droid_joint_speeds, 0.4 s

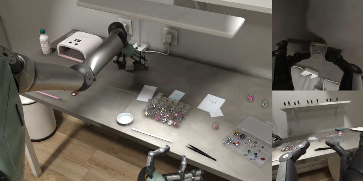R joints 23 23 -83 99 47 -1 119, 528 98 96, 81 56 18, 58 -81 -6, 42, tips 0 -30 145, 23 102 129, 0 29 146, -23 99 132. L joints 43 30 41 50 33 -77 -102, 541 772 16, 25 23 -94, -93 32 -17, 34, tips 0 27 129, 23 -83 143, 0 -25 131, -23 -78 145. Torso joints 654. Camera 283 -529 860, 17 78 -60, 97 -24 -4

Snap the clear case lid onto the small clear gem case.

[0.00, 0.00, 0.00, 0.00, 0.00, 0.00, 0.00, 0.67, 0.000, 0.000, 0.000, 0.000, 0.000, 0.000, 0.000, 0.000, 0.000, 0.000, 0.000, 0.000, 0.02, 0.00, 0.01, -0.02, 0.00, 0.02, 0.02, 0.85, 0.000, 0.000, 0.000, 0.000, 0.000, 0.000, 0.000, 0.000, 0.000, 0.000, 0.000, 0.000, 0.000]
